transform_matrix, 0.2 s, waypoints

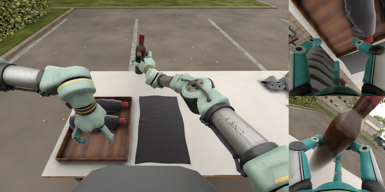R 855 13 975, 97 24 -7, 24 -97 0, 49, tips 0 -50 146, 14 19 142, -18 16 143. L 359 169 944, 0 1 -100, 100 0 0, 88, tips 0 52 147, 45 -26 146, -45 -26 147. Base. Head 0 45. Camera 110 2 1395, 70 0 -71, 0 -100 0
right matrix: 0.062 0.244 0.968 0.855 0.018 -0.970 0.244 0.013 0.998 0.002 -0.065 0.975; gripper: 0.049; thumb: 0.000 -0.050 0.146; index: 0.014 0.019 0.142; middle: -0.018 0.016 0.143
left matrix: 0.003 1.000 -0.002 0.359 1.000 -0.003 0.006 0.169 0.006 -0.002 -1.000 0.944; gripper: 0.088; thumb: 0.000 0.052 0.147; index: 0.045 -0.026 0.146; middle: -0.045 -0.026 0.147
base: 0.000 0.000 0.000
head: 0.002 0.784

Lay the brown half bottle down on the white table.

right matrix: 0.062 0.244 0.968 0.855 0.016 -0.970 0.243 0.013 0.998 0.000 -0.064 0.980; gripper: 0.034; thumb: 0.000 -0.018 0.140; index: 0.007 -0.003 0.134; middle: -0.007 0.000 0.135
left matrix: 0.003 1.000 -0.001 0.358 1.000 -0.003 0.008 0.169 0.008 -0.001 -1.000 0.945; middle: -0.045 -0.027 0.146
head: 0.003 0.784
